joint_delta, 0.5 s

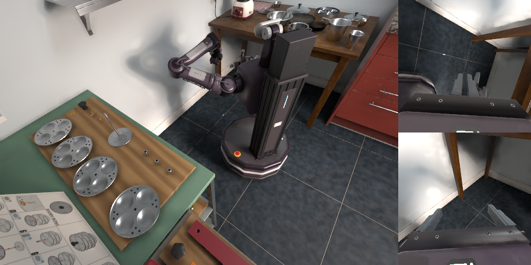R joints 29 22 -38 125 -43 -100 -88, 520 -83 591, 81 -14 -57, -17 -98 0, 110. L joints 126 57 -94 128 -73 11 33, 455 122 707, 43 -30 -85, 59 -62 52, 9. Torso joints 285. Base. Camera -739 602 1460, 62 -14 -77, -32 -94 -9

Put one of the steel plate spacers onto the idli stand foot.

R497489510502498493489500 L503498505495495507498501 T449 B500500500
